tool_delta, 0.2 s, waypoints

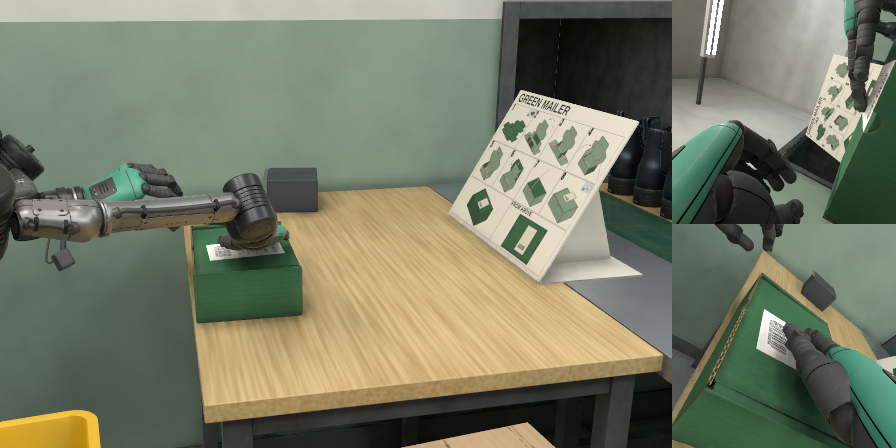R -128 419 1074, 0 97 24, -5 -24 97, 28, tips 55 104 74, 27 144 97, 5 151 105, -18 145 97, -40 124 84. L -273 342 1220, 61 45 66, -67 73 13, 15, tips 15 -32 124, 21 -62 126, 4 -62 125, -12 -63 122, -27 -65 109. Base. Camera 1211, 0 29 96, 100 0 0

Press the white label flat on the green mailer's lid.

R500494517503501500488t500500500i500499500m500497502r500500500l500500500 L502500501500499500501t500500500m500500500r500500500l500500500 B500500500
